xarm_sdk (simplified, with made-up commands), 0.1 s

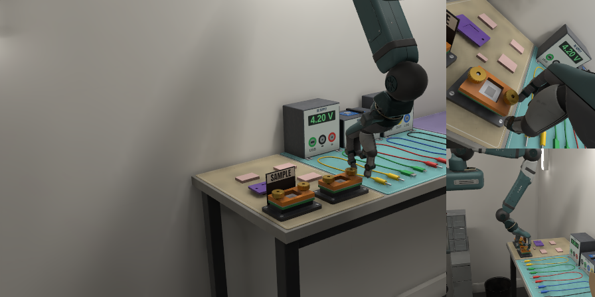R 359 -49 53, 0 0 -100, 98 -21 0, 17, tips 15 26 124, 15 73 126, 7 43 74. Camera -325 759 430, 80 -52 -29, -56 -82 -8
arm.set_servo_cartesian([358.5, -48.8, 53.2, 180.0, -0.1, 77.7])
arm.set_gripper_position(155)
arm.move_thumb(15.3, 25.6, 124.3)
arm.move_index(15.0, 72.8, 125.8)
arm.move_middle(6.6, 43.4, 74.2)

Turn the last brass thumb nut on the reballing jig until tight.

arm.set_servo_cartesian([390.3, -60.3, 53.1, 180.0, -0.1, 76.9])
arm.set_gripper_position(137)
arm.move_thumb(14.9, 25.0, 124.2)
arm.move_index(14.5, 66.5, 125.0)
